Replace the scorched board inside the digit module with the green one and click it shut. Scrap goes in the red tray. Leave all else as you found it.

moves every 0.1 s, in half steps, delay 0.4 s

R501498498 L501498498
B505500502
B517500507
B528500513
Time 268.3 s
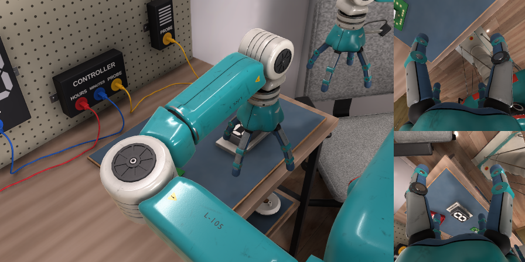C540 R580627456501600499438500422126t500427623i572500623m500572623r428500623e651586469 L526633395500600500563500578127t500573623i573500623m500427623r427500623e479596342

B529500516
B520500513
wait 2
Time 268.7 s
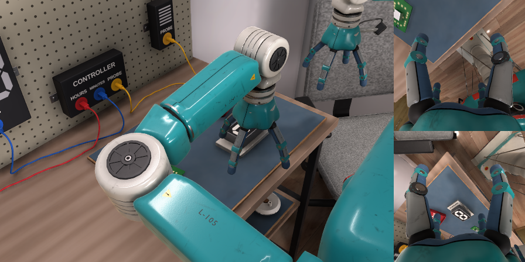C540 R576627458500600500439500421126t500427623i572500623m500572623r428500623e647586472 L522632397500600500562500578127t500573623i573500623m500427623r427500623e476596344

hold
hold
hold
hold
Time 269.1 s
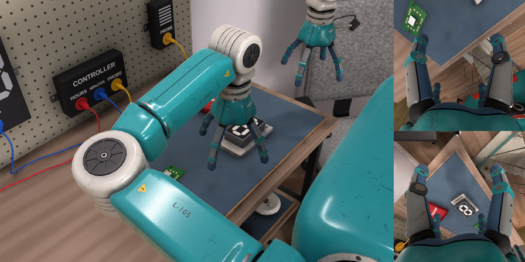C540 R567627462501600499441500419126t500427623i572500623m500572623r428500623e636586479 L515632400500600500560500580127t500573623i573500623m500427623r427500623e470596345

hold
hold
hold
hold
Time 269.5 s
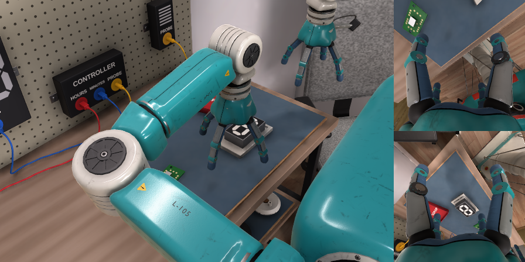C540 R566627463501600499441500419126t500427623i572500623m500572623r428500623e636586479 L514633401500600500560500580127t500573623i573500623m500427623r427500623e470596346

Lt500496502i498500501m500502501r502500501 B500500500
Lt500474508i490500504m500510504r510500504
Lt500447507i471500508m500529508r529500508
Lt500426495i452500507m500548507r548500507
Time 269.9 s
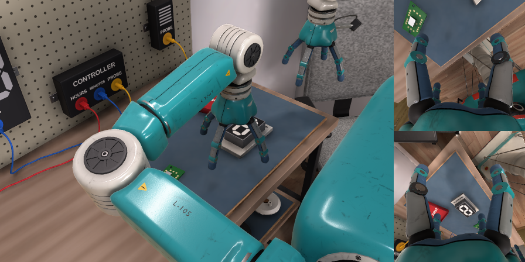C540 R567627463501600499441500419126t500427623i572500623m500572623r428500623e636586479 L514633401500600500560500580127t500573623i573500623m500427623r427500623e470596346

Lt500430480i455500504m500545504r545500504
Lt500455480i469500500m500531500r531500500
hold
Lt500494496i496500499m500502499r502500499
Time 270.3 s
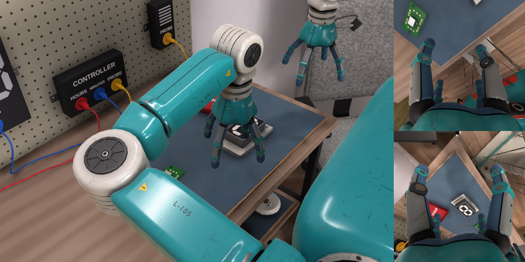C540 R567627463501600499441500419126t500427623i572500623m500572623r428500623e636586479 L514633401500600500560500580079t500536632i557500629m500443629r443500629e470596346

Lt500501500i496500495m500507494r504500495
Lt500506503i496500482m500509481r504500482
Lt500514507i497500467m500507467r504500467
Lt500517508i504500466m500501465r496500466
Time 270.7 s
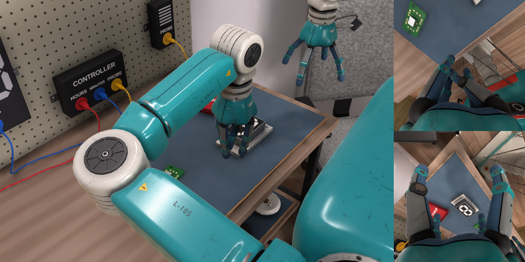C540 R567627463501600499441500419126t500427623i572500623m500572623r428500623e636586479 L515633401500600500560500580000t500482615i520500631m500476632r480500631e470596346

Li507500480m500503474r492500478
hold
Li504500498m500498497r496500497
Li503500497m500499497
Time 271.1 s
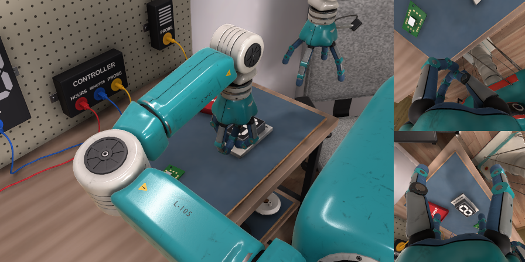C540 R567627463501600499441500419126t500427623i572500623m500572623r428500623e636586479 L515633401500600500560500580000t500487617i511500607m500478614r488500607e470596346

R501498498500498500500t500505500i495500500m500495500r505500500 Lm500500497
R497500498500492500500 L499498502501498498500m500500498e498492496
R491504495500484500500t500504500i496500500m500496500r504500500 L496502507501498494500e493494491
R484508492500474500500t500507502i490500503m500490503r510500503 L493504512501496491500e493496491
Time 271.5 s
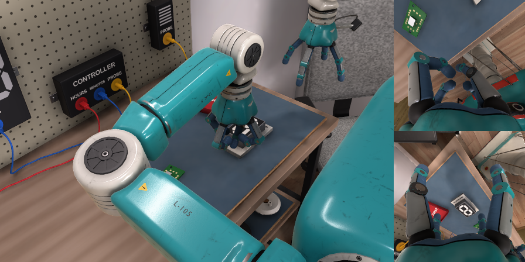C540 R567627463501600499441500419126t500427623i572500623m500572623r428500623e636586479 L515633401500600500560500580006t500499623i518500593m500481594r481500591e470596346

R476510490500462500500t500501500i499500500m500499500r501500500 L490506517503494488500e493502491
R469514489500448500500t500505502i491500502m500491502r509500502 L487506522504492481500
R464520483502438501500t500498499i504500498m500504498r496500498 L484512527504490477500
R457524482502430501500 L482516534506488474500
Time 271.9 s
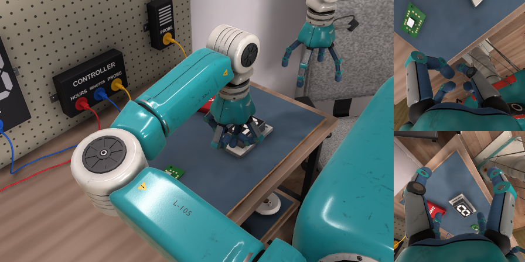C540 R565628462501600499448500414121t500433623i567500624m500567624r433500624e635587480 L514633402503600500559498581006t500499623i520500591m500481591r481500591e469595345

R455522482500426500500i505500498r495500498 L482518538509488470500
R455522482500424500500 L480522542511486467500
R456524481502422501500 L479524546513484466500
R454524479501422503500 L481528547513482466500
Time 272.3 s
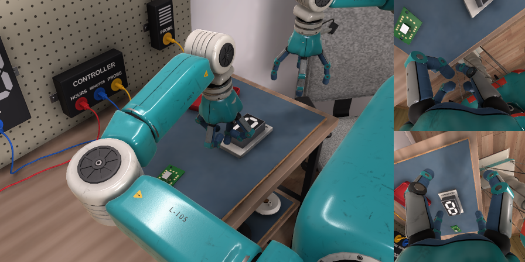C540 R558633460501600500487500401114t500436624i563500625m500563625r437500625e626592483 L511636408518598504552488584006t500499623i520500591m500481591r480500591e468598344

R453524481499424502500 L486530547514484464500
R455524482500424500500e453506497 L491532546516484465500
R456524481502424501500e452502495 L496532542516484470500
R456522481502424501500e455514494 L502530536515486472500
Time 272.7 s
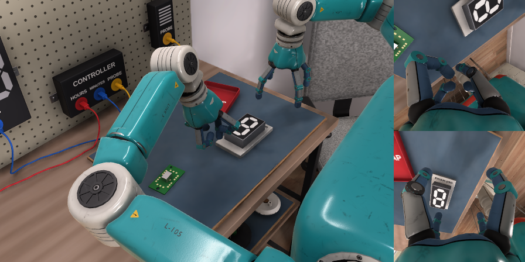C540 R548638456501600500544500410120t500434623i566500623m500567623r434500623e614599485 L507641418541590514537469588006t500499623i520500591m500481591r480500591e467607342

R457522482500426500500 L509528531512488477500
R461520484499434502500 L513526524508492486500
R469518486499444502500 L513520517506496494500
R476512490500456500500 L513514513
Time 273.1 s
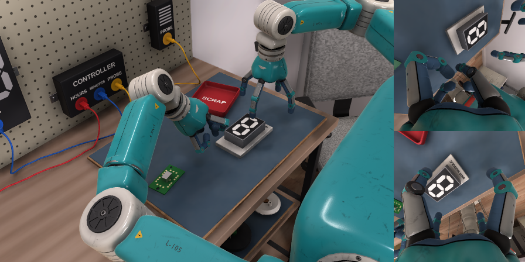C540 R537644452500600501586500449120t500434623i566500623m500567623r434500623e602603484 L506648428560575529517453587006t500499623i520500591m500481591r480500591e469620341

R482508491502468501500 L512510507
R489504496502480501500 L507506504500500500500
R495500497500490500500 L506502501
hold
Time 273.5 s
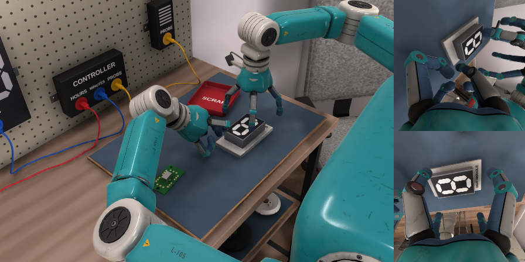C540 R529649449500600500600500494120t500434623i566500623m500567623r434500623e593607482 L508654433565567536507447585006t500499623i520500591m500481591r480500591e472627342

L503498499
hold
hold
R501498498
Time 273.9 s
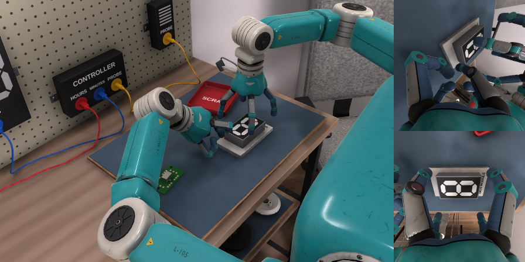C540 R526650448500600500600500507120t500434623i566500623m500567623r434500623e590608481 L510655434565567536507447585006t500499623i520500591m500481591r480500591e473628343

hold
R502496497 L502494497
hold
hold
hold
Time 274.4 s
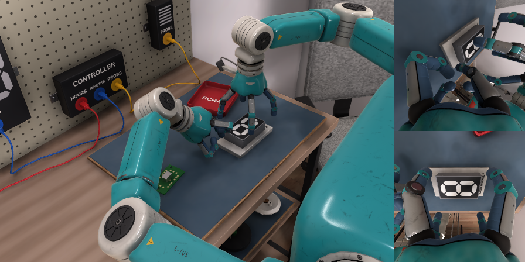C540 R526650448500600500600500507120t500434623i566500623m500567623r434500623e590608481 L510655434565567536507447585006t500499623i520500591m500481591r480500591e473628343

R502506501t500505500i495500500m500495500r505500500 L507504504
R501518503500498500500 L513512510
R501536505i495500500m500495500r505500500 L521524515500502500500
R501546505t500502500i495500500m500495500r505500500 L522534518
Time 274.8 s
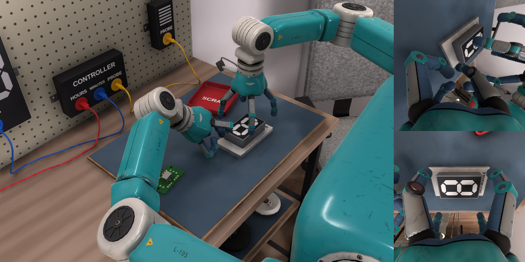C540 R526650448500600500600500506120t500434623i566500623m500567623r434500623e590608481 L510655434565567536507447585006t500499623i520500591m500481591r480500591e473627343

R502542501t500502500i495500500m500495500r505500500 L516534512500502500500
R501528498i495500500m500495500r505500500 L507528504
R501518498t500503500i495500500m500495500r505500500 L502518501
R503512499t500503500i495500500m500495500r505500500 L500510500
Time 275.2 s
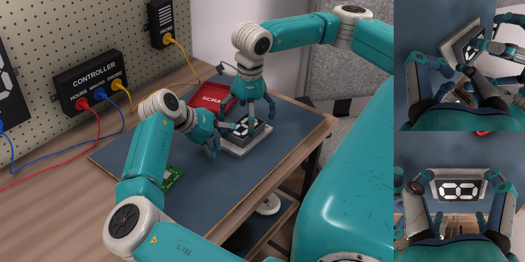C540 R526654449500600500600500507110t500438623i561500623m500562623r439500623e591610481 L512658436565567536508447585006t500499623i520500591m500481591r480500591e475628345

Rt500504500i495500500m500495500r505500500 L501508498
Rt500504500i495500500m500495500r505500500 L501510498
Rt500504500i495500500m500495500r505500500 L501516498
R500498500t500504500i495500500m500495500r505500500 L501520498
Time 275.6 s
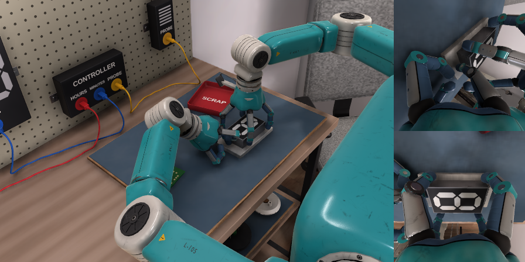C540 R526662449500600500600500507102t500441624i556500623m500556623r444500623e592614481 L514665438566567535508448585006t500499623i520500591m500481591r480500591e479631347

Rt500504500i499500500m500495500r505500500 L501524498
Rt500504500i500500501m500499500r501500500 L501528498
Rt500500499i498500500m500499500r501500500
Rt500513499i477500497m500479497r521500497
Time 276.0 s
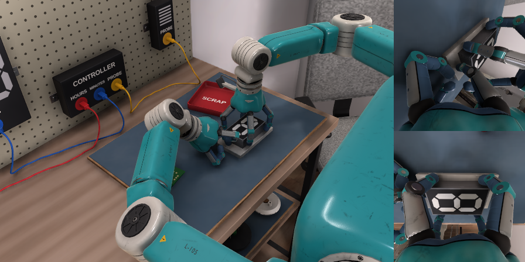C540 R527663449500600500600500507092t500446623i551500623m500551623r450500623e592614481 L514665438566566536508447584006t500500623i520500591m500481591r480500591e479631346

Rt500528495i458500489m500460489r540500489 Lt500499500
Rt500537490i448500479m500450479r550500479
hold
Rm500452480
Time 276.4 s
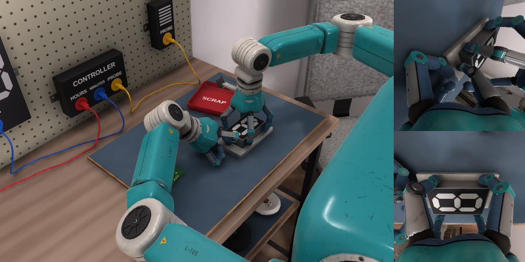C540 R527663449500600500600500507088t500448623i552500623m500549623r451500623e592614481 L514665438566565536508446584007t500501623i520500591m500481591r480500591e479632346

R499494502t500535491i450500480
R499492502
R499486502
R499482502 Lt500498500
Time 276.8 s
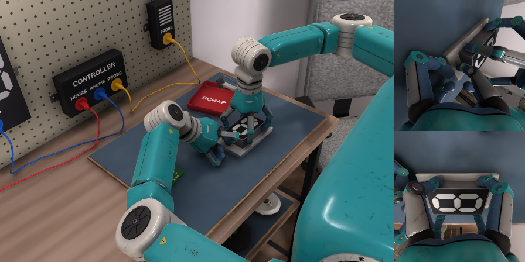C540 R527663449500600500600500507080t500451623i548500623m500545623r455500623e592614481 L514665438566565536508446584007t500501623i520500591m500481591r480500591e479632346

R502484501
R501486503 L502528501t500498500
R501484503 Lt500498500
R499484502
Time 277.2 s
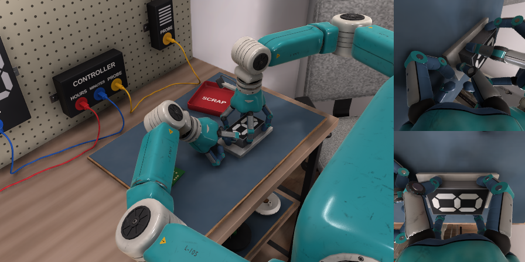C540 R526662449500600500600500507080t500452623i548500623m500545623r455500623e591614481 L514665438566565536508446584007t500501623i520500591m500481591r480500591e479632346

R499482502
R501482503 Lt500499500
R501484503
R499488502
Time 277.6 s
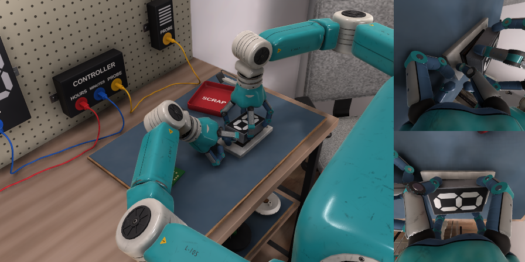C540 R527658449500600500600500507080t500452623i548500623m500545623r455500623e591612481 L514665438567565536508446584006t500500624i520500591m500481591r480500591e479632346

Lt500500499
Lt500499499
Lt500500499
Lt500499500
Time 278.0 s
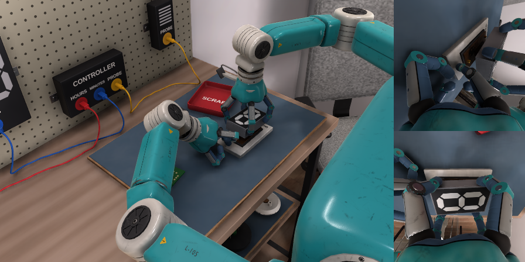C540 R527655449500600500600500507080t500452623i548500623m500545623r455500623e591610481 L514665438567565536508446584006t500500624i520500591m500481591r480500591e479632346

hold
R501498503
R503498507 L503526499
R508498514 L503518499
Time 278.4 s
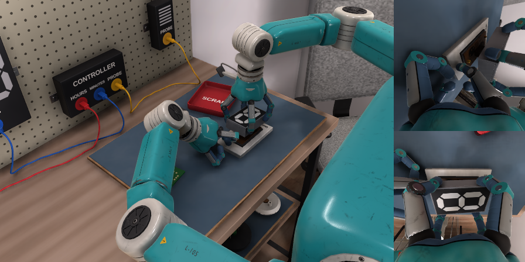C540 R527654449500600500600500507080t500452623i548500623m500545623r455500623e591610481 L514665438567565536508446584007t500500623i520500591m500481591r480500591e479632346

R520500526 L503508499t500499499
R534500541503500499500 L502498501t500498499
R548498557504500498500 L497484498
R561496569505500496500 L489470491
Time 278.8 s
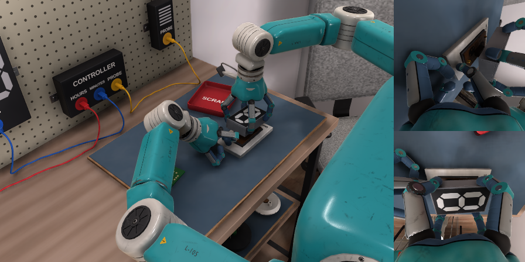C540 R527654449500600500600500507080t500452623i548500623m500545623r455500623e591610482 L514665438566565536508446584007t500500624i520500591m500481591r480500591e479632346

R567502575505500496500 L477458484t500501500
R567508575505500496500 L464450474
R559518565505500496500 L457450458
R545532550 L458456438
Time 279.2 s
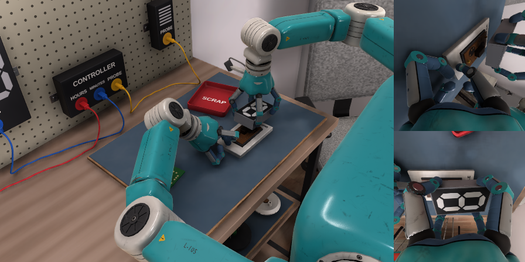C540 R533654458501600502600499507080t500452623i548500623m500545623r455500623e600608484 L514664438566567535508447585005t500499623i520500591m500481591r480500591e478631346

R530538532502500497500 L466464421e454510428
R516534516 L473468409
R508524507503500499500 L477474402
R502514501 L482478398
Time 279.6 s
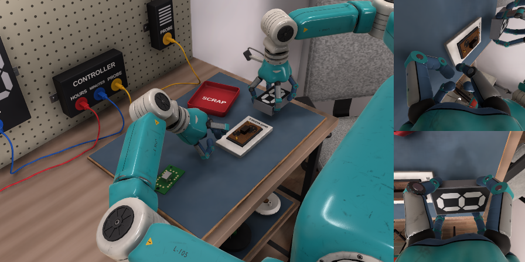C540 R547657474504600505600496507080t500452623i548500623m500545623r455500623e617604485 L507655432565567535508447585006t500500623i520500591m500481591r480500591e472627341

R501508498m501452479 L484480397
Rm501452479 L483482399
Rm501452479 L483482399
Rm501453480 L485482400
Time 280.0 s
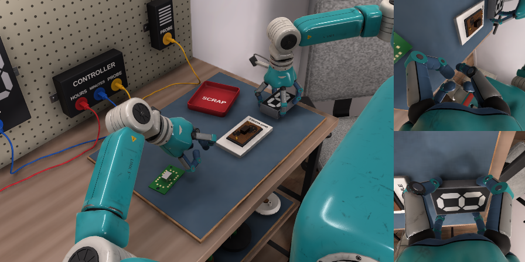C540 R552664479505600506600494507080t500452623i548500623m500545623r455500623e621606484 L499648413565567535508447585006t500500623i520500591m500481591r480500591e461629324

Rm501453480 L485480400
Rm501453480 L484480402
Rm501453480 L486484410
Rm501453480 L490486424
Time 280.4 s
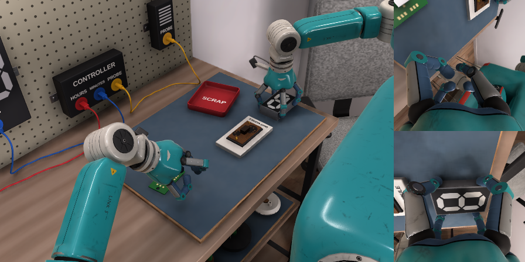C540 R552665479506600506600494507080t500452623i548500623m500545623r455500623e621607484 L495644391565567536508447585006t500500623i520500591m500481591r480500591e456629303

Rm501453480 L492488444
Rm501453480 L495492465
Rm502453480 L497496482
Rm502453480 L500496493
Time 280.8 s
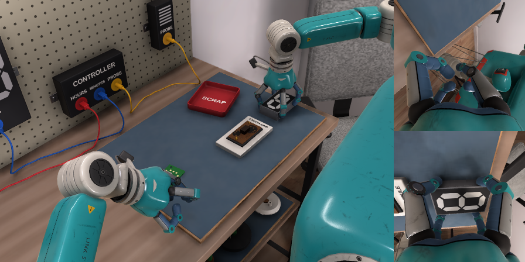C540 R552665478506600506600494507080t500452623i548500623m500545623r455500623e621607484 L491641370565567536508447585006t500500623i520500591m500481591r480500591e456627282

Rm502453480
Rm502453480
Rm502453480
Rm502453480
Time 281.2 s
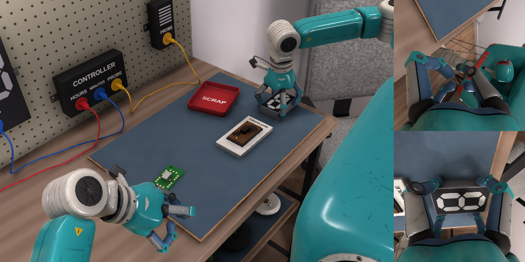C540 R552665478506600506600494507080t500452623i548500623m500545623r455500623e621607484 L489639361566567535508447585006t500500623i520500591m500481591r480500591e457625273

Rm502453480
Rm502453480 L500498500
Rm502453480
Rm502453480
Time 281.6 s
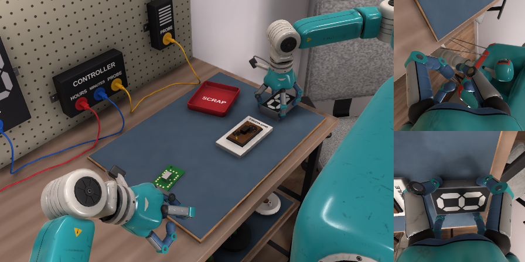C540 R552665478506600506600494507080t500452623i548500623m500545623r455500623e621607484 L489639361566567535508447585006t500500623i520500591m500481591r480500591e457625273

Rm502453480 L502498501
Rm502453480
Rt500526495i461500489m502462488r538500488
R501502498t500509500i486500499m501486499r514500499
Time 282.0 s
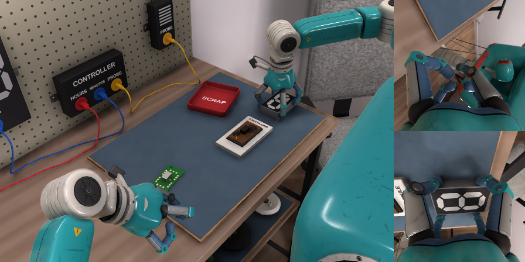C540 R552665478506600506600494507080t500452623i548500623m500545623r455500623e621607484 L489639361566567535508447585006t500500623i520500591m500481591r480500591e457625273

Rt500499500i501500500m500501500r499500500
Rt500498500i502500500m500502500r498500500
R503500499t500497500i503500500m500503500r497500500
R503490499t500496500i503500500m500503500r497500500
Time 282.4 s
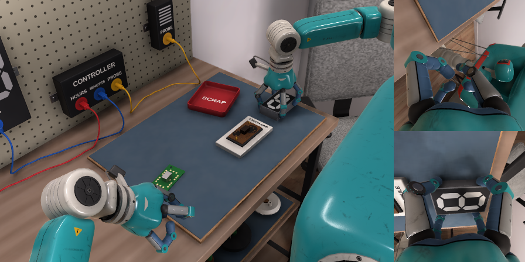C540 R552665478506600506600494507080t500452623i548500623m500545623r455500623e621607484 L489639361566567535508447585006t500500623i520500591m500481591r480500591e457625273

R501476498i503500500m500505500r495500500 L501498498
R498456496500502500500t500498500i503500500m500505500r495500500
R493442491500506500500t500501500i501500500m500503500r497500500
R480444474499520502500i499500500
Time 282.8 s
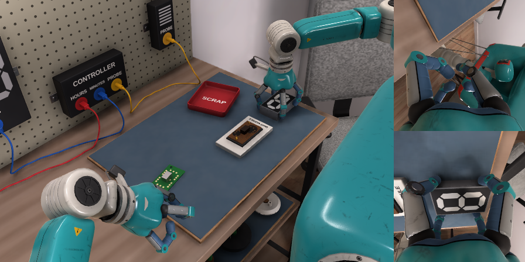C540 R552665478506600506600494507086t500449623i551500623m500548623r452500623e621607484 L489639361566567535508447585006t500500623i520500591m500481591r480500591e457625273

R465456458496534502500
R446472438495548504500
R434484423496560507500
R432492420496562507500e418514493
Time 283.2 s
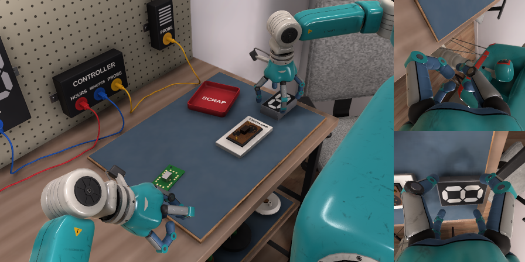C540 R551658478506600506600494505094t500446623i554500623m500553623r447500623e620604484 L489639361566567535508447585006t500500623i520500591m500481591r480500591e457625273

R436496424496558507500
R447496436497548505500
R460498450498538503500
R475498468499524502500
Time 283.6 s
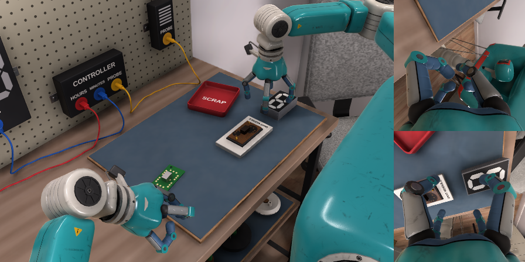C540 R540651465504600502596497471092t500447623i553500623m500553623r447500623e607606485 L489639361566567535508447585006t500500623i520500591m500481591r480500591e457625273

R487498483499512502500
hold
R501496498502502501500
hold
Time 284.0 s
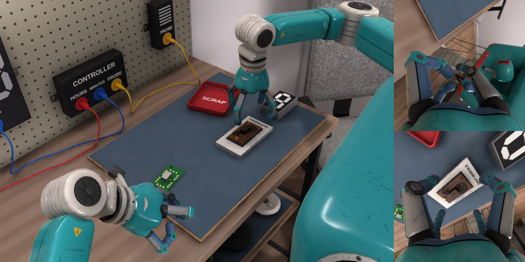C540 R528651451501600500579499439092t500447623i553500623m500553623r447500623e593608482 L489639361566567535508447585006t500500623i520500591m500481591r480500591e457625273

R501498498500500500500
Rt500504500i495500500m500495500r504500500
R503502499t500512500i487500500m500487500r512500500
R503510499i487500500r512500500
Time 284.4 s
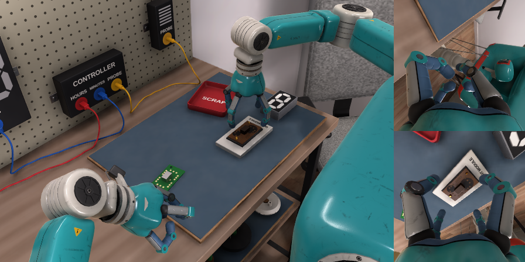C540 R526651449500600500575500434092t500447623i553500623m500553623r447500623e590608482 L489639361566567535508447585006t500500623i520500591m500481591r480500591e457625273

R501520498t500508500i488500500m500488500r512500500
R502528497t500506500i488500500m500488500r512500500
R502530497t500511500i488500500m500488500r512500500
R503526499500498500500t500511500i488500500m500488500r512500500
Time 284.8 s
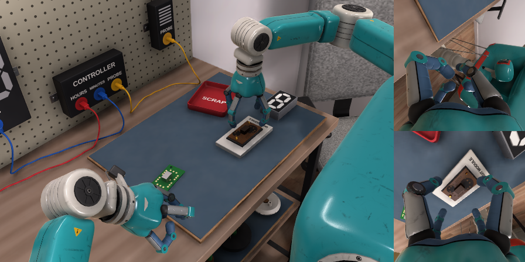C540 R526652449500600500575500434078t500455623i546500623m500546623r453500623e590609482 L489639361566567535508447585006t500500623i520500591m500481591r480500591e457625273

R500520500t500512500i490500500m500489500r511500500
R501512498t500505500i495500500m500495500r505500500
R501508498t500505500i496500500m500496500r505500500
R503506499t500503499i496500498m500495498r505500498
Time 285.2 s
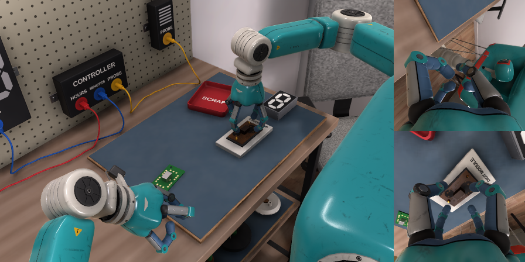C540 R526658449500600500575500434053t500465623i532500623m500532623r467500623e591612481 L489639361566567535508447585006t500500623i520500591m500481591r480500591e457625273

Rt500511496i484500494m500484494r516500494
Rt500503499i496500499m500496499r504500499
Rt500508497i489500496m500489496r511500495
Rt500496502i507500503m500508503r494500502
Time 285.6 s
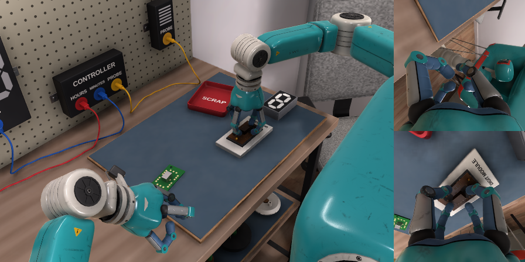C540 R526661449500600500576500435037t500474623i524500623m500525623r475500623e591614481 L489639361566567535508447585006t500500623i520500591m500481591r480500591e457625273

Ri508500503r492500503
Rt500495503i510500504r491500504
Ri504500501r496500501
R500496500i501500500r500500499
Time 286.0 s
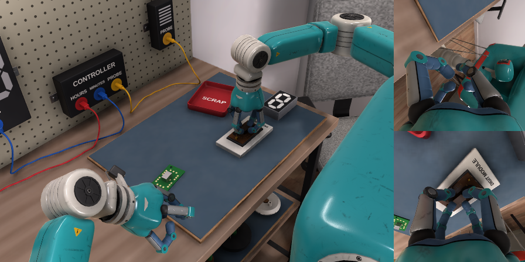C540 R526662449500600500576500435019t500482620i517500620m500514620r483500621e591614481 L489639361566567535508447585006t500500623i520500591m500481591r480500591e457625273

Ri499500499r502500499
Ri499500500r501500500
Ri499500500
hold
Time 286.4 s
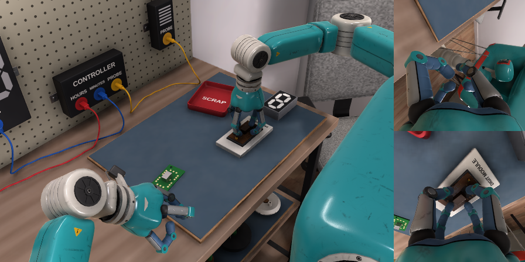C540 R526662449500600500576500435033t500477623i525500624m500523623r475500624e591614481 L489639361566567535508447585006t500500623i520500591m500481591r480500591e457625273

R503498499t500506500i495500500m500496501r505500500
Ri495500500
R503500499t500506500i495500500m500495500r505500500
Rt500506500i494500500m500494500r505500500
R500498500t500506500i494500500m500494500r505500500
Rt500506500i494500500m500494500r501500500
